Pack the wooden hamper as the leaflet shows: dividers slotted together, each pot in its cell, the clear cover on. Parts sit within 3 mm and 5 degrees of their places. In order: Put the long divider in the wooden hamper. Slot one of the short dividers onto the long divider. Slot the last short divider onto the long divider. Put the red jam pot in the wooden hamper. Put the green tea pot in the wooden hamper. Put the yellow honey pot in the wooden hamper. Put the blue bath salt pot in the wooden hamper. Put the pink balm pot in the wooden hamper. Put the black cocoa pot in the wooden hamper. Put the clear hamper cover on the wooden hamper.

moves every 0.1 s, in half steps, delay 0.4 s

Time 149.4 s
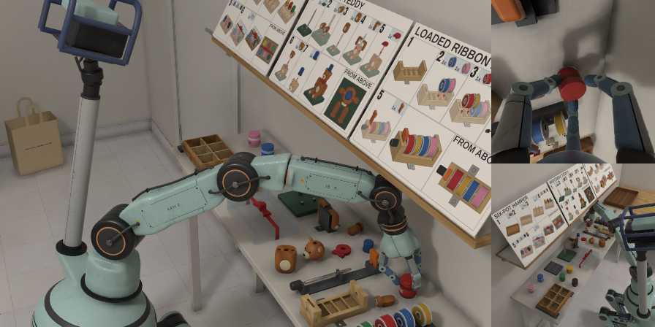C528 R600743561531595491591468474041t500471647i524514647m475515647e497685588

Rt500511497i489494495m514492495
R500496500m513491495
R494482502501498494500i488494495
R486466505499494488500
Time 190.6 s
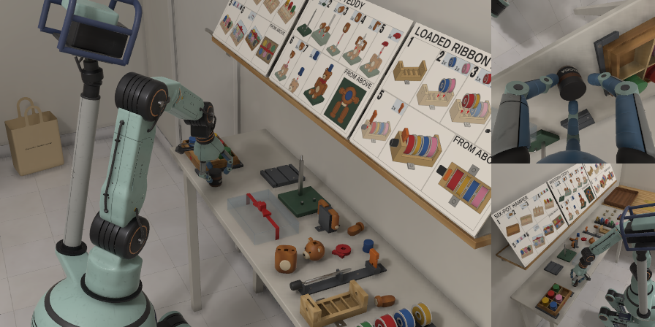C528 R476744698516595528549468581052t500466647i530517647m470517647e437642611

Rt500505500i495497500m505498500
Rt500505500i495497500m505498500
Rt500499500i499499500m502499500
Rt500505498i493496497m506496497
Rt500510496i487492494m512492494
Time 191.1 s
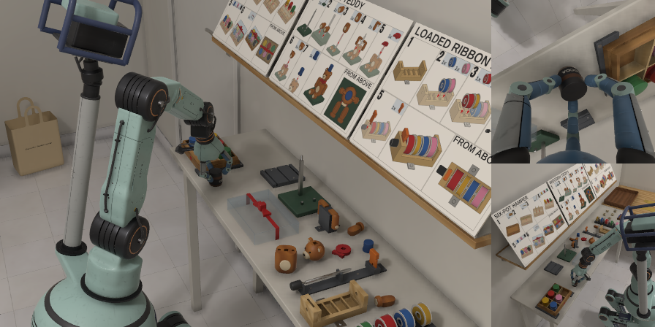C528 R476744698516595528549468581042t500471647i525514647m474514647e437642611

R500498500t500514494i482490491m517490492
R501486502t500514495m516491493
R499472506t500509497i489494495m511494496
R494460519500496500500
R491452534497494500500
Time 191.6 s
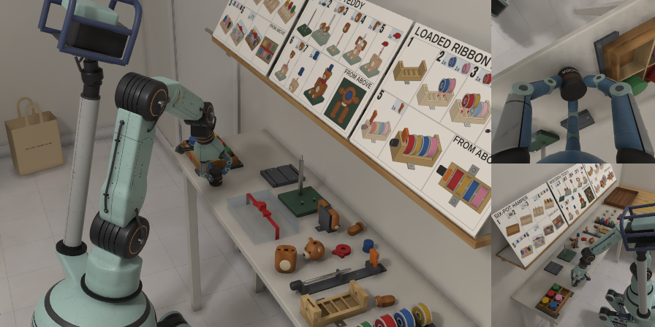C528 R476744698516595528549468581038t500472646i523513647m476513646e437642611

R488450551496492501500t500510496i488493495m512494495
R485446566498488501500t500511496i486492494m514493494
R482450576498486501500t500513495i485491493m515492493
R482460576498486501500i484491493m516491493
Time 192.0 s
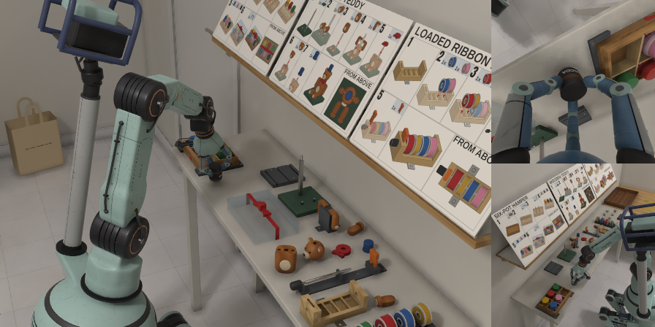C528 R476738700516595528548467582038t500473646i523513646m476513646e436642610

R485482564500488503500
R487500552500490503500
R492522536500494500500
R495538524
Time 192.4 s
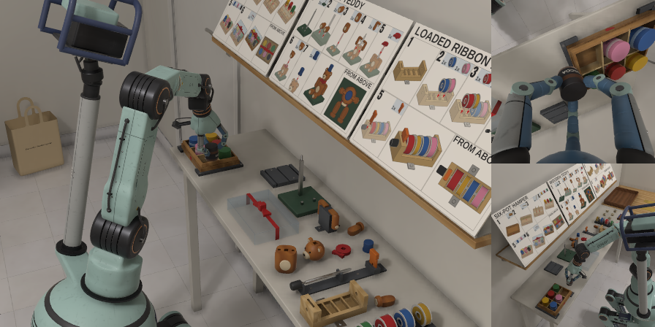C528 R473727714514595527541470586037t500473646i523513646m477513646e439643617

R497538510
R498528501500498500500
R500514500
R500504500
